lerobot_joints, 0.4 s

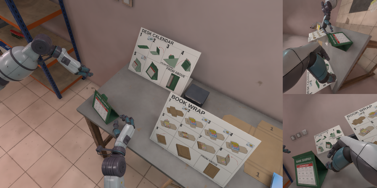R joints 62 22 -45 112 15 -36 81, 746 151 84, 24 87 -43, 93 -9 35, 17, tips 22 40 154, 30 77 154, 5 77 154. L joints 62 65 -6 102 91 -73 -80, 747 485 192, 65 14 -75, -14 99 6, 41, tips 21 -16 153, 21 -101 155, 9 -54 93. Torso joints 388. Base. Camera 513 -287 958, 39 46 -79, 79 -61 3
{"right_j1.pos": 62.3, "right_j2.pos": 22.1, "right_j3.pos": -45.0, "right_j4.pos": 111.9, "right_j5.pos": 14.7, "right_j6.pos": -36.1, "right_j7.pos": 80.9, "right_grip.pos": 14, "right_thumb_x.pos": 21.8, "right_thumb_y.pos": 39.6, "right_thumb_z.pos": 153.6, "right_index_x.pos": 29.6, "right_index_y.pos": 76.8, "right_index_z.pos": 154.0, "right_middle_x.pos": 5.5, "right_middle_y.pos": 77.0, "right_middle_z.pos": 154.1, "left_j1.pos": 62.2, "left_j2.pos": 64.7, "left_j3.pos": -6.4, "left_j4.pos": 101.9, "left_j5.pos": 90.8, "left_j6.pos": -72.7, "left_j7.pos": -79.9, "left_grip.pos": 34, "left_thumb_x.pos": 21.3, "left_thumb_y.pos": -16.1, "left_thumb_z.pos": 153.1, "left_index_x.pos": 21.2, "left_index_y.pos": -100.6, "left_index_z.pos": 154.8, "left_middle_x.pos": 8.6, "left_middle_y.pos": -54.4, "left_middle_z.pos": 92.8, "t1.pos": 387.7, "forward.pos": 0.0, "left.pos": 0.0, "turn_left.pos": 0.0}

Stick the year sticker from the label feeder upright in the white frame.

{"right_j1.pos": 62.4, "right_j2.pos": 24.5, "right_j3.pos": -44.3, "right_j4.pos": 114.7, "right_j5.pos": 16.2, "right_j6.pos": -37.2, "right_j7.pos": 81.5, "right_grip.pos": 14, "right_thumb_x.pos": 21.7, "right_thumb_y.pos": 39.7, "right_thumb_z.pos": 153.6, "right_index_x.pos": 29.5, "right_index_y.pos": 77.7, "right_index_z.pos": 154.2, "right_middle_x.pos": 5.5, "right_middle_y.pos": 77.0, "right_middle_z.pos": 154.1, "left_j1.pos": 62.3, "left_j2.pos": 64.7, "left_j3.pos": -6.5, "left_j4.pos": 101.8, "left_j5.pos": 90.7, "left_j6.pos": -72.7, "left_j7.pos": -79.8, "left_grip.pos": 35, "left_thumb_x.pos": 20.8, "left_thumb_y.pos": -15.5, "left_thumb_z.pos": 153.0, "left_index_x.pos": 21.3, "left_index_y.pos": -101.0, "left_index_z.pos": 154.6, "left_middle_x.pos": 8.6, "left_middle_y.pos": -54.4, "left_middle_z.pos": 92.4, "t1.pos": 387.8, "forward.pos": 0.0, "left.pos": -0.1, "turn_left.pos": 0.0}
